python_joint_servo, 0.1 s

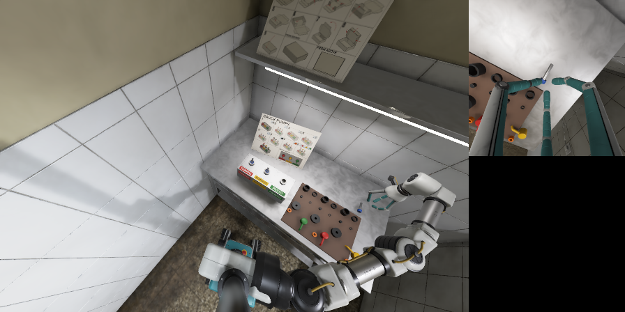R joints 83 61 -74 30 -100 91 -103, 562 -687 118, 0 0 -100, -32 -95 0, 25, tips 0 -19 200, 16 10 200, -16 9 199. Torso joints 398. Base. Camera 56 9 1060, 51 17 -84, 31 -95 -1
arm.servo_j([1.445, 1.063, -1.299, 0.523, -1.738, 1.581, -1.791])
arm.gripper.move(0.025)
arm.move_thumb(0.000, -0.019, 0.200)
arm.move_index(0.016, 0.010, 0.200)
arm.move_middle(-0.016, 0.009, 0.199)
torso.move(0.398)
base.move(0.000, 0.000, 0.000)

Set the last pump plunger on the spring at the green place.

arm.servo_j([1.435, 1.074, -1.272, 0.545, -1.749, 1.583, -1.782])
arm.gripper.move(0.024)
arm.move_middle(-0.016, 0.010, 0.200)
torso.move(0.376)
